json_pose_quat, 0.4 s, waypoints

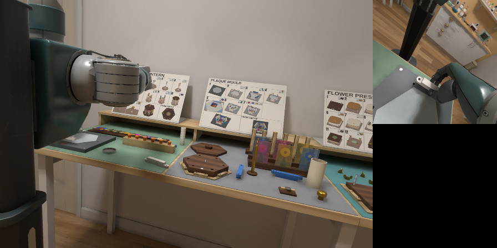R 389 188 58, 0 0 -100, -99 15 0, 12, tips 15 32 124, 23 59 125, 6 59 125, -10 43 56, -22 41 51. Base. Camera -441 -377 334, 98 7 -20, 10 -99 10
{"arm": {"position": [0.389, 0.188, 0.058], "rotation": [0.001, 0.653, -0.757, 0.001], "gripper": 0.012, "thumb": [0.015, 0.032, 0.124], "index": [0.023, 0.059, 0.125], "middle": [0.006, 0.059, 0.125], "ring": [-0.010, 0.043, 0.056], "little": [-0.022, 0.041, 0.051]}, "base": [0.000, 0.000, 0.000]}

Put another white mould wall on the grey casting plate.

{"arm": {"position": [0.392, 0.186, 0.039], "rotation": [0.005, 0.659, -0.752, 0.003], "gripper": 0.000, "thumb": [0.016, 0.041, 0.121], "index": [0.023, 0.055, 0.124], "middle": [0.006, 0.054, 0.124], "ring": [-0.010, 0.043, 0.055], "little": [-0.021, 0.041, 0.051]}}
